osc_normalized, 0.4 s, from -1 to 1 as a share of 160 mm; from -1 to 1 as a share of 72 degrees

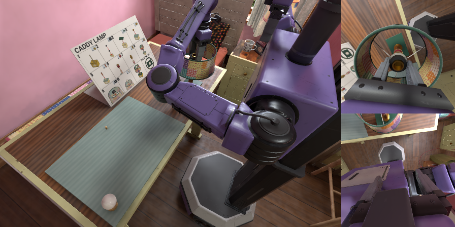R 147 -145 1166, 0 0 -100, 0 -100 0, 94. L 374 -116 1013, 0 0 -100, -80 61 0, 45. Base. Camera 175 546 1436, 26 -58 -77, -89 -46 5

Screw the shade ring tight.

[0.000, 0.000, 0.000, 0.000, 0.000, 0.000, -1.00, 0.000, 0.000, 0.000, 0.000, 0.000, -0.004, -0.18, 0.000, 0.000, 0.000]
